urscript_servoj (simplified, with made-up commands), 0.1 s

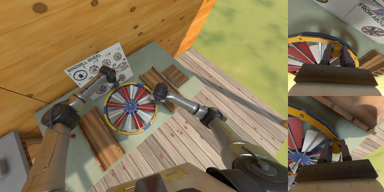R joints 24 30 -47 109 -142 102 79, 415 -164 109, 1 0 -100, -46 -89 0, 27. L joints 62 16 -81 59 67 -77 -97, 612 109 110, -1 -1 -100, 64 -77 0, 27. Torso joints 484. Base. Head -15 69. Camera 214 -14 801, 35 -9 -93, -26 -97 0
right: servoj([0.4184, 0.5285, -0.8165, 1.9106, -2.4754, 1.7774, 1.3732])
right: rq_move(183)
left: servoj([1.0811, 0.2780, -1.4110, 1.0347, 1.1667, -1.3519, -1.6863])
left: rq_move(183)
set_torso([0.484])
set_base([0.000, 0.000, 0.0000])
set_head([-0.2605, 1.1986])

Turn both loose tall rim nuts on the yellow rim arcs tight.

right: servoj([0.3357, 0.4534, -0.6812, 1.9122, -2.5580, 1.8487, 1.8112])
right: rq_move(255)
left: servoj([1.1112, 0.2862, -1.4735, 1.0437, 1.2106, -1.3218, -2.1749])
left: rq_move(254)
set_torso([0.482])
set_base([0.000, 0.000, 0.0002])
